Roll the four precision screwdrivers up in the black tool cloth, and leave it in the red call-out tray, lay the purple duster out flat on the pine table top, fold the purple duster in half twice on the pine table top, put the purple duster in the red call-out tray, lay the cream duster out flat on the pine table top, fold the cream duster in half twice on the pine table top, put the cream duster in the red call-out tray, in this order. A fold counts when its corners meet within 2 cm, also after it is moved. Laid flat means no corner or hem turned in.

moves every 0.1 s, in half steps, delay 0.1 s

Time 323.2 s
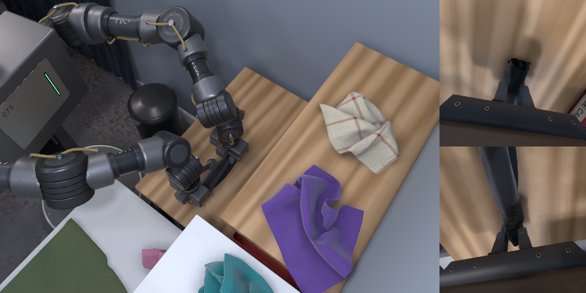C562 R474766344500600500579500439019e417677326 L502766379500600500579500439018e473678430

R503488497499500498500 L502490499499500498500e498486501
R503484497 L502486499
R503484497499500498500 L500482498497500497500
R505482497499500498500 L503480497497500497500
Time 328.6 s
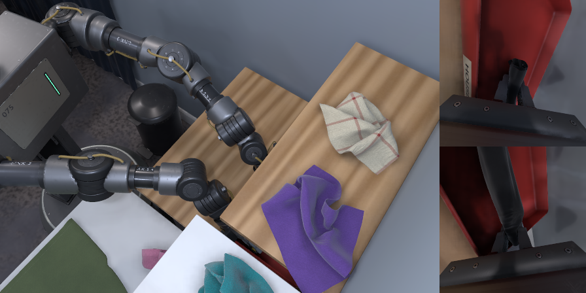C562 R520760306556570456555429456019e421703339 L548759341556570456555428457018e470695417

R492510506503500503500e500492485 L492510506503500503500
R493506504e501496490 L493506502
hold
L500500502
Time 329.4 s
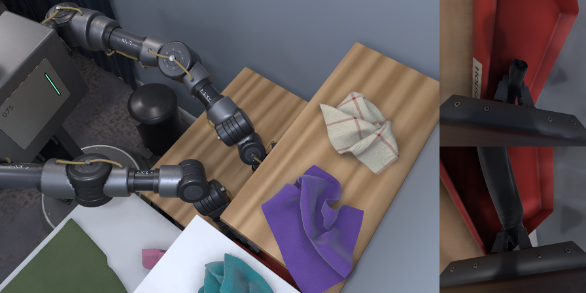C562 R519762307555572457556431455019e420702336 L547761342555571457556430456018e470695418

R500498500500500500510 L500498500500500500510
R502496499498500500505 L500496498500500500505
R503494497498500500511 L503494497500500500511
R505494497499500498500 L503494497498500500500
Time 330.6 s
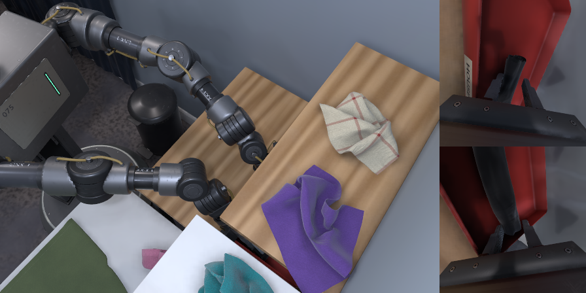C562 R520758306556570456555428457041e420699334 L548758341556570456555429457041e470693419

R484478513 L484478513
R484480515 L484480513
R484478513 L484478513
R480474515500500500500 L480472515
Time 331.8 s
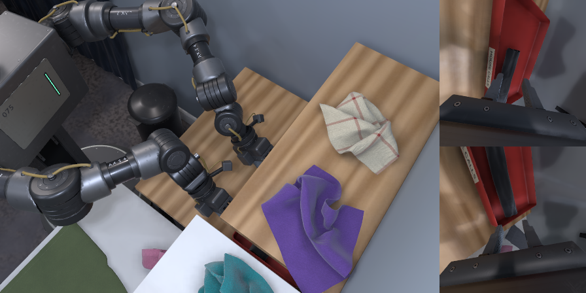C562 R504738319557569456555428457041e415677318 L532738354557570456555428457041e474672441

hold
R500502502
hold
L500500500
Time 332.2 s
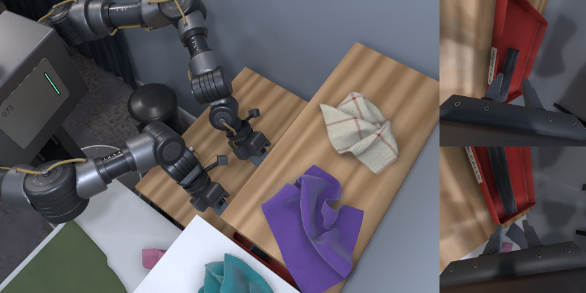C562 R503737320556570456555428457041e415675318 L531737354556570456555428457041e474671442

R496496501505504497500 L495496503503506495500
R491490502514512493500 L493490504511516488500
R489486503521518489500 L491488504517524482500
R488484505524520487500e489484485 L489486501518528480500
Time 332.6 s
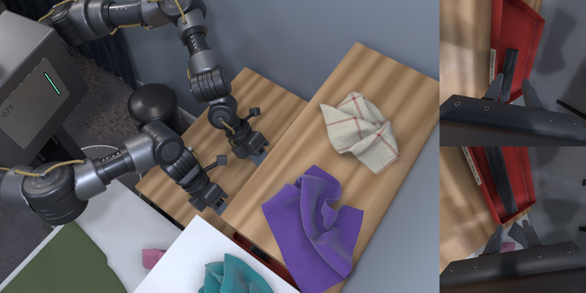C562 R502735320556571458548430447041e414674316 L529735355557569455545428447041e474669444

R486486505524520487497e487480484 L487486503518528478497
R486484505524520486500e488480483 L488484505520528478500
R486486505524520487500e488482483 L489486503519528480500
R489484503526520488500e487476484 L489486503519528480500
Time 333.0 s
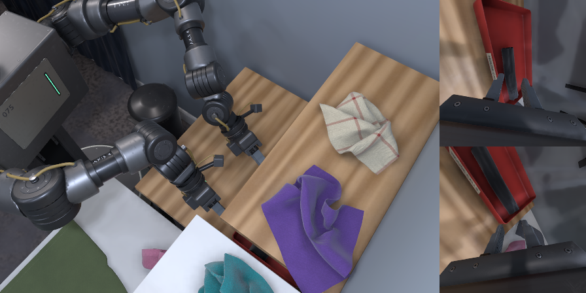C562 R499732321558572462533437430038e411670313 L527732356558566453522431431038e473665445

R489486503526520488500e486478482 L489488503519528480500
R486486505524520487500 L489486503518528478500
R486484505524520487497 L489486503518528480500
R487484503524520487500 L489486503519528480497
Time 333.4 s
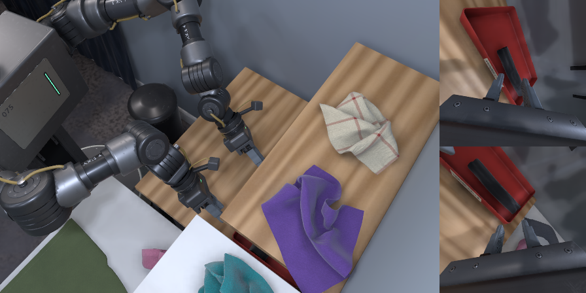C562 R496729322559574466517448416035e409667309 L525730356558564450497440420038e472661448

R488486505526520488500e487490478 L489486503519528480500e498494516
R488486505526520488500e485486480 L487486503518528478500e503504521
R488484505524520487500e484486482 L488488505518528480500e501500519
R486484505524520487500e487492478 L490486506519528480500e497490514
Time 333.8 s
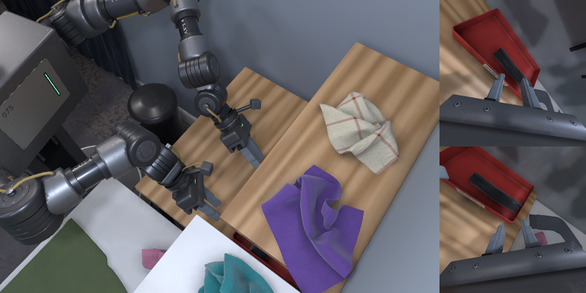C562 R494726323561574471500463407035e406665305 L523727357557563447473453416035e471660451

R486486505524520487497e487496478 L489484503519528480500
R487486503524520486500e487494478 L487486503520528478500e500496516
R489486503524520486500e486492480 L487488503518528478497e501502519
R488484505524520487500 L489488503518528480500e500496516
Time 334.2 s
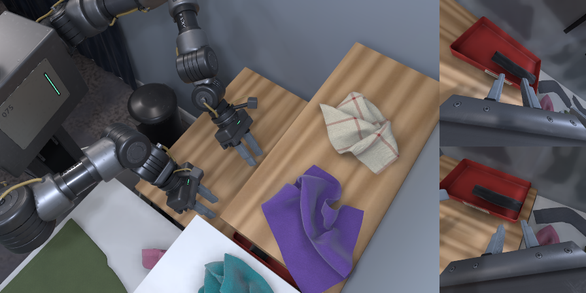C562 R491723324564572475484481403032e403664301 L520724358555562444450471418035e471659454

R488486505526520488500 L491484504518528480496e495488511
R486484505526520488500 L489484503519528480500
R489488503519514490500e489494487 L487486503520528478500
R494494500510508494500e493488496 L489486503520528478500e499496514
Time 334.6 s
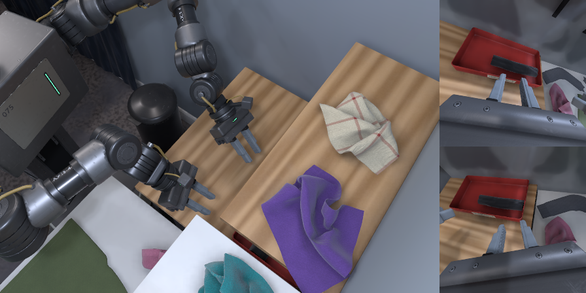C562 R489720325567571478470499405032e401663297 L518721359553561442432490427031e470656456

R500500502502502499500 L491490504515522483500e504508516
hold
hold
R499498498
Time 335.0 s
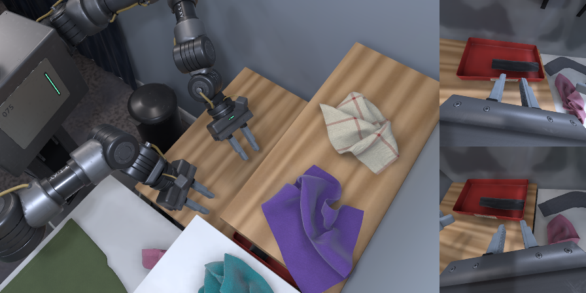C562 R489720325567571478469500405032e401663297 L517720359552561441425500434031e470657459

hold
hold
R500500502
hold
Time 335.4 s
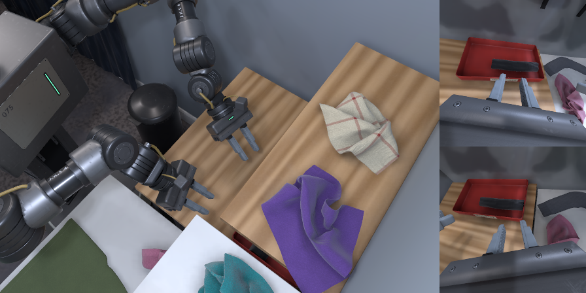C562 R489720325567571478469500405032e401662297 L517720359552561441425500434031e470657458

R500500502
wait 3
R500498500 L500496500
R500492500e500492500 L500490500e500490500
R500480500e500482500 L500480500e500480500
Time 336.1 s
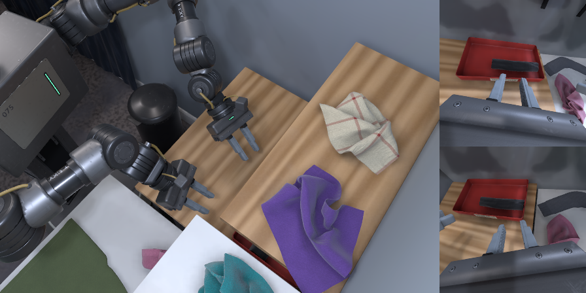C562 R489720325567571478469500405032e401662297 L517720359552561441425500434031e470656458

R498468501e500470500 L498470500e500470500
R498460501e500462500 L498460501e500462500
R500452500e500454500 L498450500e500454502
R500444500e498448501 L500444500e498450501
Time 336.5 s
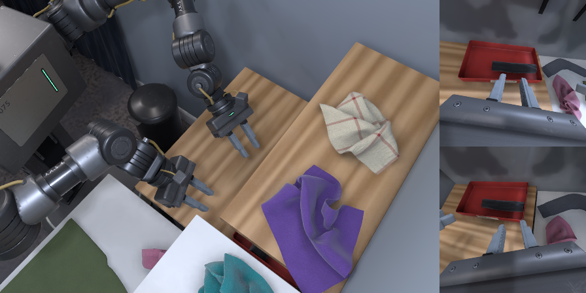C562 R489714325567571478469500405032e401657297 L517714359552561441425500434031e470651459

R500450500e498452501 L500450500e498454500
R500454500e500456500 L500456500e500456500
R500458500e500458498 L500458500e500456500
R500456500e500456500 L500456500e500456500
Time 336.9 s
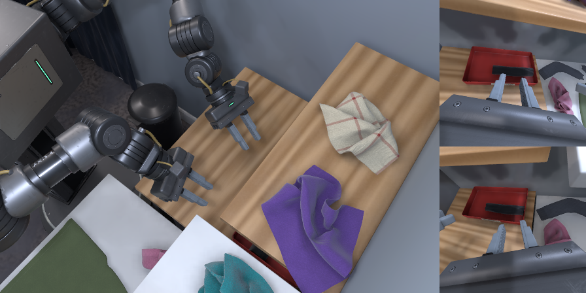C562 R489703325567571478469500405032e401645298 L517703359552561440425500434031e470639459

R498460500e500458500 L500458500e500458500
R498456500e500458500 L500456500e500458500
R500458500e500458500 L500456500e500458500
R500458500e500458500 L500458500e500458500
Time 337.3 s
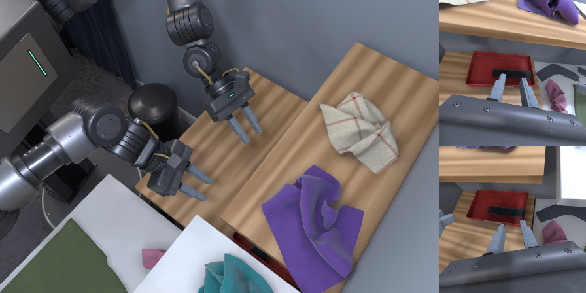C562 R489695325567571478469500405032e400638298 L517695359552561441425500434031e470632459

R500458500e500458500 L500458502e500458500
R500458500e500458500 L500458500e500458500
R500458500e500458500 L500458500e500458500
R498458500e500458500 L498458500e500458500
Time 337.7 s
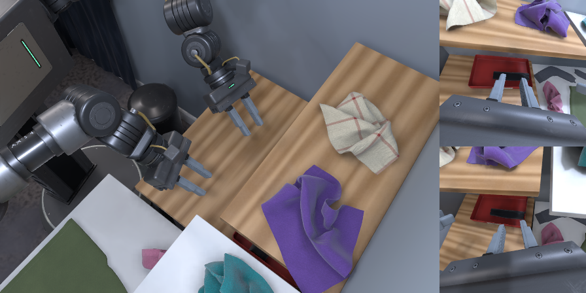C562 R489686325567571478469500405032e400630298 L517686359552561441425500434031e470624459

R500460500e500460500 L498460500e500460500
R500458500e500460500 L500458500e500460500
R500462500e502462500 L500462500e502462500
R500460500e500458500 L500458500e500458500
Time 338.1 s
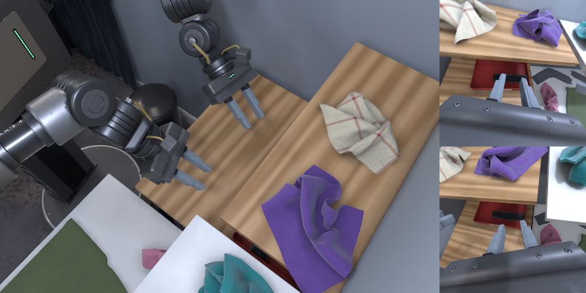C562 R489677325567571478469500405032e401619298 L517677359552561441425500434031e470613459

R500458500e500458500 L500458500e500458500
R498456501e500458500 L500458500e500458500
R498458501e500458500 L498458500e500458500
R500460500e500458500 L500458502e500458500
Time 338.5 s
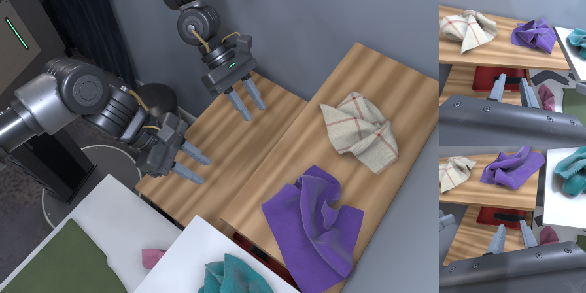C562 R489668325567571478469500405032e401611298 L517668359552561441425500434031e470605459

R500462500e502460499 L500462500e502460500
R500472500e502468499 L500472500e504466499
R500484500e502480499 L500484500e502478499
hold
